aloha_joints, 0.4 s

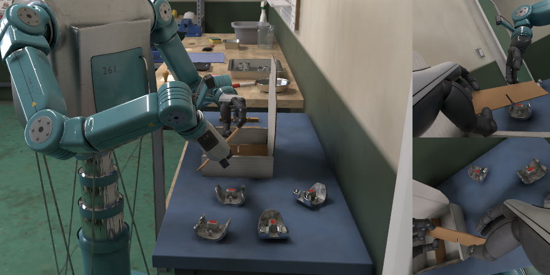R joints 47 22 -28 83 74 -90 65, 493 -70 1011, -50 77 -39, 69 8 -72, 32, tips 15 23 125, 21 70 126, 4 70 126. L joints 15 26 -31 119 25 -33 21, 480 40 1005, 42 -56 -72, -71 29 -64, 25, tips 16 -19 107, 16 -74 108, 6 -44 63. Torso joints 365. Base. Camera 1046 -916 1400, -53 77 -34, 83 56 -1
[0.262, 0.453, -0.548, 2.084, 0.429, -0.570, 0.368, 0.26, 0.016, -0.019, 0.107, 0.016, -0.074, 0.108, 0.006, -0.044, 0.063, 0.822, 0.376, -0.496, 1.454, 1.288, -1.572, 1.130, 0.33, 0.015, 0.023, 0.125, 0.021, 0.070, 0.126, 0.004, 0.070, 0.126, 0.365, 0.000, 0.000, 0.000]

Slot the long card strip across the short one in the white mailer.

[0.276, 0.478, -0.558, 2.071, 0.482, -0.538, 0.367, 0.11, 0.017, -0.028, 0.105, 0.018, -0.066, 0.105, 0.006, -0.045, 0.063, 0.771, 0.333, -0.508, 1.441, 1.292, -1.513, 1.053, 0.33, 0.015, 0.023, 0.125, 0.021, 0.070, 0.126, 0.004, 0.070, 0.126, 0.365, 0.000, 0.000, 0.000]
